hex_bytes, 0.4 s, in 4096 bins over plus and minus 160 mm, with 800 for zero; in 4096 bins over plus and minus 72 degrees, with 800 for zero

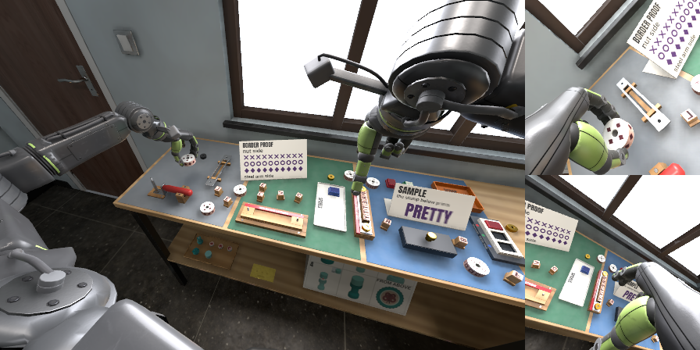R 176 235 280, 0 100 0, 44 0 90, 96, tips 15 -12 123, 23 106 124, 6 106 125, -10 40 66, -21 39 60. L -255 433 560, -1 100 0, -45 0 -89, 38, tips 15 -19 124, 24 -72 125, 6 -71 125, -10 -41 57, -22 -41 51. Base. Camera 563, 0 67 74, 100 0 0

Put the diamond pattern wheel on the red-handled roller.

8008008008008008000008008008008008008008008008008008008008008008008979147B1800800800C2A8008008008008008008008008007FC7F17F9800800800800800800
